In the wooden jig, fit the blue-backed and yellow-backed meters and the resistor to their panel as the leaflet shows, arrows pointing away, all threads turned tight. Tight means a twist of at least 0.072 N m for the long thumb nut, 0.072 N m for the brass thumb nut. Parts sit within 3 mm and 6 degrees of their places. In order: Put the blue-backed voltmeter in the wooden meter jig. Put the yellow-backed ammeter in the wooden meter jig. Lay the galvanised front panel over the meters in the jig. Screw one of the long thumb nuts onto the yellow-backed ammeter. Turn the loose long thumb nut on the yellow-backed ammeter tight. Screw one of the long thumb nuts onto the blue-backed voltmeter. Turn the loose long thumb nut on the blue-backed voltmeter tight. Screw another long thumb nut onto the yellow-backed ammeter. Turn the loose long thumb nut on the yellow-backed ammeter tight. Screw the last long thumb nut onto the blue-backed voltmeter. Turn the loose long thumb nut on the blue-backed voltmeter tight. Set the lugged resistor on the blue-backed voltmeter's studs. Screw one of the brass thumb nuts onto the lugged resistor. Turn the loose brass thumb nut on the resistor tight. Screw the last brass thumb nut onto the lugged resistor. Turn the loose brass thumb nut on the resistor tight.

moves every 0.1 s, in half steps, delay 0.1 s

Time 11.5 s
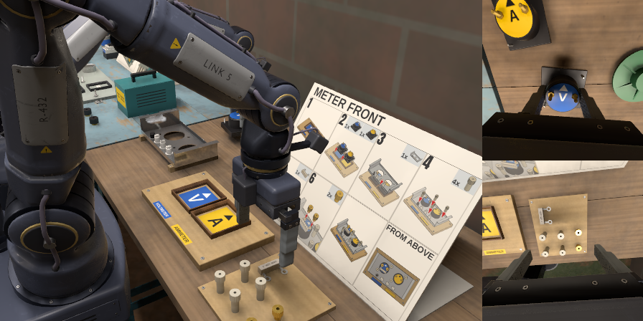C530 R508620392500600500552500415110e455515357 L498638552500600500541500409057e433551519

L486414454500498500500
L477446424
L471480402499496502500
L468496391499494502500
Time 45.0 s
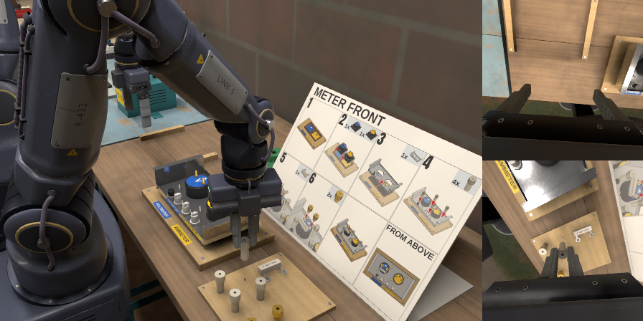C530 R501628405501600500597499526016e467518360 L436619510500600500553500415110e375513493

R495468574499392502500
R495488581502386501500
R495498584502386501500
R494500586500384500500e569530531
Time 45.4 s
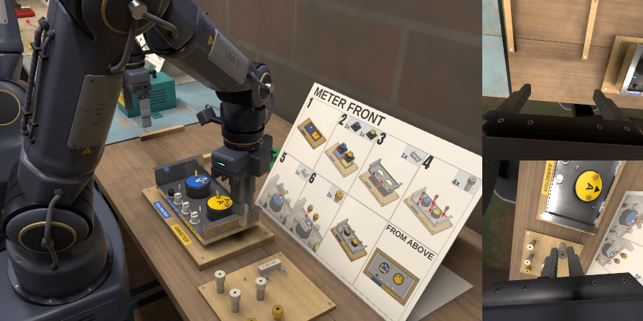C530 R500623420500600500552500586016e470518362 L436619510500600500553500415110e375513493

R494500583500388500500
R495502581502388501500
R494518571502392501500
R496536555503400499500
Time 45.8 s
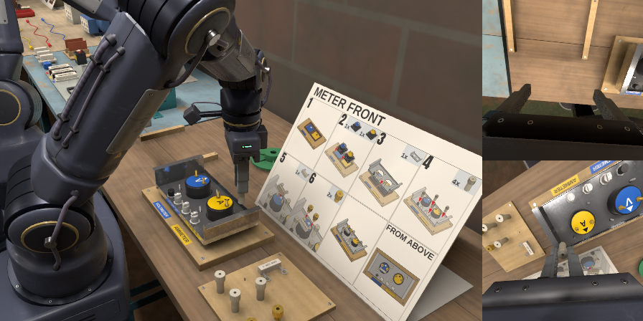C530 R500623437499600499474500597016e484525370 L436619510500600500553500415110e375513493

R497544532501426498500
R499540512501456498500
R498524499500482500500
hold
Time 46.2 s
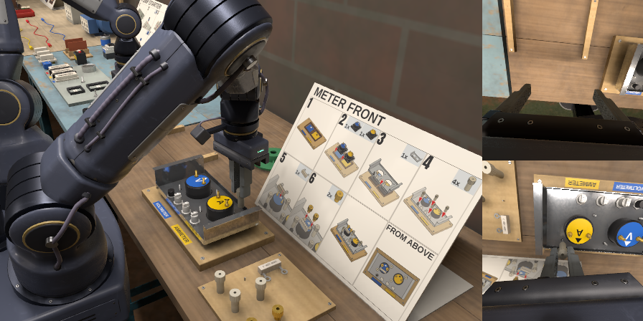C530 R499632443500600500433500574016e494533376 L436619510500600500553500415110e375513493

hold
R498498499
hold
R498502499
R498506499
R497510498
